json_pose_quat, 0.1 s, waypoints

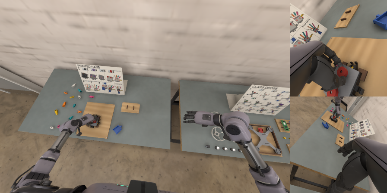R 340 -300 299, 0 0 -100, 18 98 0, 96, tips 15 -12 123, 26 105 124, 5 106 125, -16 106 122, -40 102 103. L 303 480 49, 1 1 -100, -82 57 0, 10, tips 15 -29 124, 22 -63 125, 5 -45 63, -12 -42 56, -28 -39 51. Base. Camera 218 7 944, 39 4 -92, 11 -99 0
{"right": {"position": [0.340, -0.300, 0.299], "rotation": [0.001, 0.088, 0.996, 0.002], "gripper": 0.096, "thumb": [0.015, -0.012, 0.123], "index": [0.026, 0.105, 0.124], "middle": [0.005, 0.106, 0.125], "ring": [-0.016, 0.106, 0.122], "little": [-0.040, 0.102, 0.103]}, "left": {"position": [0.303, 0.480, 0.049], "rotation": [0.005, -0.463, 0.886, 0.005], "gripper": 0.010, "thumb": [0.015, -0.029, 0.124], "index": [0.022, -0.063, 0.125], "middle": [0.005, -0.045, 0.063], "ring": [-0.012, -0.042, 0.056], "little": [-0.028, -0.039, 0.051]}, "base": [0.000, 0.000, 0.000]}

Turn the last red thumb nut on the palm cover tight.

{"right": {"position": [0.340, -0.299, 0.299], "rotation": [0.001, 0.092, 0.996, 0.001]}, "left": {"position": [0.304, 0.477, 0.049], "rotation": [0.001, -0.252, 0.968, 0.001], "gripper": 0.000, "thumb": [0.016, -0.042, 0.120], "index": [0.021, -0.049, 0.120], "little": [-0.027, -0.039, 0.051]}}
